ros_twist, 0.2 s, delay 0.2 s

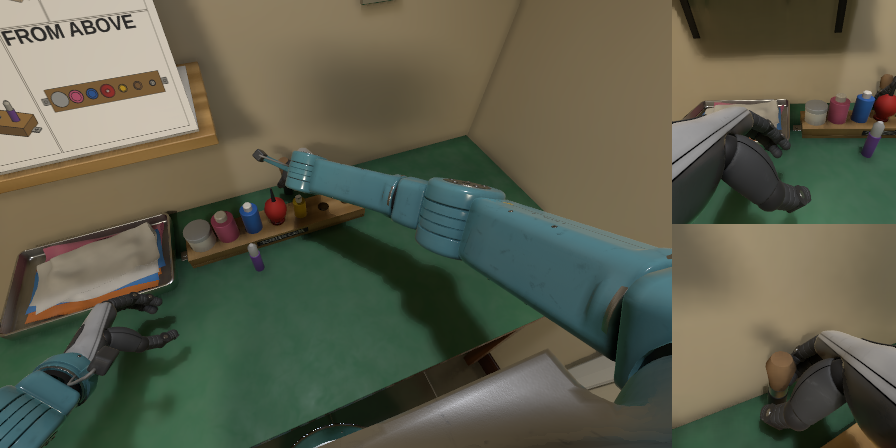R 706 -106 818, 40 40 -82, 71 -71 0, 38, tips 15 20 125, 21 73 126, 5 74 126. L 408 179 862, 23 -57 -79, -93 -38 0, 52, tips 15 -14 124, 21 -81 126, 4 -80 125. Base. Head -20 53. Camera 134 -26 1365, 57 -21 -80, -34 -94 0

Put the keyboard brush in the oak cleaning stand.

right_twist: {linear: {x: 0.002, y: 0.002, z: -0.002}, angular: {x: 0.00, y: 0.00, z: 0.00}}
right_gripper: {position: 0.030}
right_thumb: {thumb_x: 0.001, thumb_y: 0.024, thumb_z: 0.000}
right_index: {index_x: 0.000, index_y: -0.022, index_z: 0.000}
right_middle: {middle_x: 0.000, middle_y: -0.020, middle_z: 0.000}
left_twist: {linear: {x: 0.000, y: 0.000, z: 0.000}, angular: {x: 0.00, y: 0.00, z: 0.00}}
left_gripper: {position: 0.052}
left_thumb: {thumb_x: 0.000, thumb_y: 0.000, thumb_z: 0.000}
left_index: {index_x: 0.000, index_y: 0.000, index_z: 0.000}
left_middle: {middle_x: 0.000, middle_y: 0.000, middle_z: 0.000}
cmd_vel: {linear: {x: 0.000, y: 0.000}, angular: {z: 0.00}}
head: {pan: 0.00, tilt: 0.00}
